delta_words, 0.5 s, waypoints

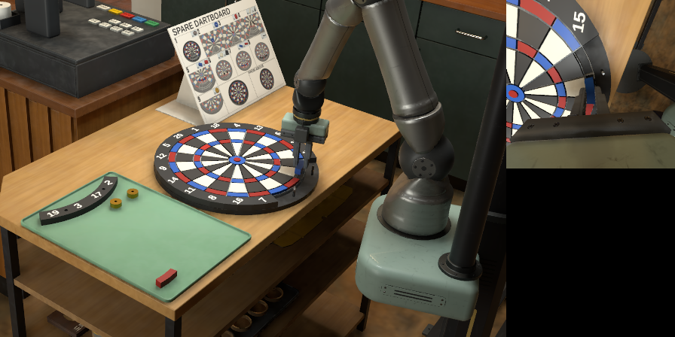R 189 967 1714, 0 100 -1, 96 0 -29, 15. Base. Camera 1029, 3 50 86, 100 -7 0

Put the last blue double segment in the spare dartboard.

R down 10 near 1 tipaway 0 close 15 B500500500
